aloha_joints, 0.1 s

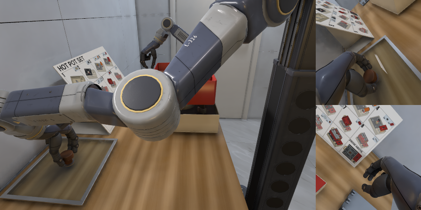R joints 64 31 -39 104 41 -94 -23, 463 -347 143, 0 0 -100, 96 26 0, 14, tips 15 32 125, 24 61 126, 6 61 125, -10 40 66, -22 39 60. L joints 42 62 -65 42 91 -84 -93, 561 286 40, 0 0 -100, -9 100 0, 41, tips 15 -18 125, 24 -74 126, 6 -75 126, -9 -41 58, -22 -41 52. Torso joints 600. Base. Camera 190 653 399, 21 -88 -43, -98 -21 -5
[0.725, 1.074, -1.139, 0.730, 1.585, -1.468, -1.626, 0.43, 0.015, -0.018, 0.125, 0.024, -0.074, 0.126, 0.006, -0.075, 0.126, -0.009, -0.041, 0.058, -0.022, -0.041, 0.052, 1.111, 0.548, -0.675, 1.817, 0.723, -1.635, -0.405, 0.15, 0.015, 0.032, 0.125, 0.024, 0.061, 0.126, 0.006, 0.061, 0.125, -0.010, 0.040, 0.066, -0.022, 0.039, 0.060, 0.600, 0.000, 0.000, 0.000]

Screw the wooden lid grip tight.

[0.726, 1.074, -1.139, 0.731, 1.584, -1.468, -1.625, 0.46, 0.016, -0.017, 0.125, 0.024, -0.076, 0.126, 0.006, -0.076, 0.126, -0.010, -0.041, 0.062, -0.022, -0.040, 0.055, 1.111, 0.548, -0.675, 1.817, 0.723, -1.635, -0.405, 0.15, 0.015, 0.031, 0.125, 0.024, 0.062, 0.126, 0.006, 0.061, 0.125, -0.010, 0.040, 0.066, -0.022, 0.039, 0.060, 0.600, 0.000, 0.000, 0.000]
